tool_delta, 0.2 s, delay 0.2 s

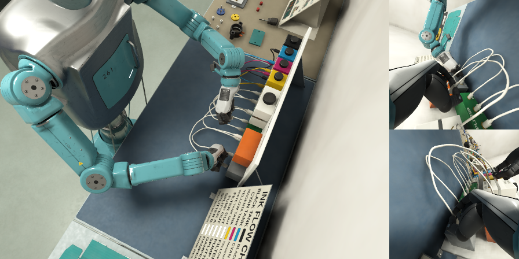R 161 1035 355, 46 86 -21, 42 0 91, 0, tips 18 37 105, 19 53 108, 7 44 68. L 178 931 493, 38 91 -18, 43 0 90, 1, tips 18 -34 106, 19 -57 107, 7 -45 63. Base. Camera 1088, 5 90 43, 100 -6 0

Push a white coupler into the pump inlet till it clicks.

R491498502500499501500t502519489i504482487m500500496 L499500501500500500499t499493497i502509494m500500500 B500500500
